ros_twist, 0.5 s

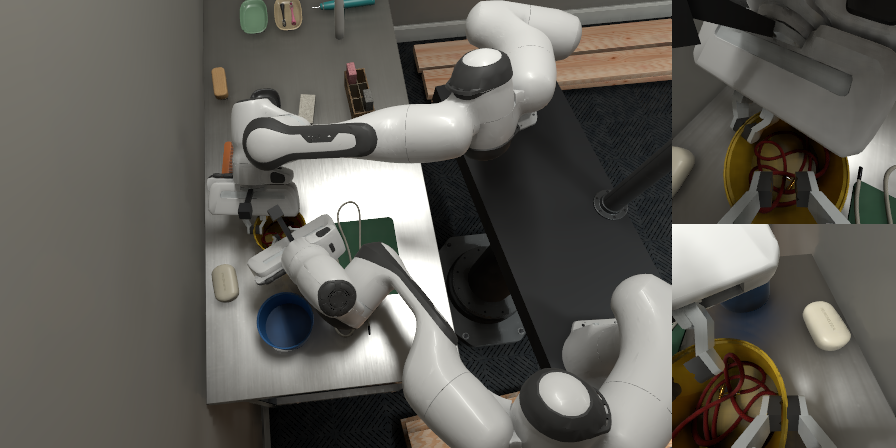R 762 -98 64, 21 75 -63, 96 -28 -1, 4. L 702 -55 87, 25 -74 -63, -95 -32 0, 18. Camera 674 346 1087, -8 -37 -93, -97 25 -1

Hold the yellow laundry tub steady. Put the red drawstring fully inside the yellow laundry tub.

right_twist: {linear: {x: 0.000, y: 0.000, z: 0.000}, angular: {x: 0.00, y: 0.00, z: 0.00}}
right_gripper: {position: 0.000}
left_twist: {linear: {x: -0.023, y: 0.067, z: 0.151}, angular: {x: 0.00, y: -0.01, z: 0.00}}
left_gripper: {position: 0.058}
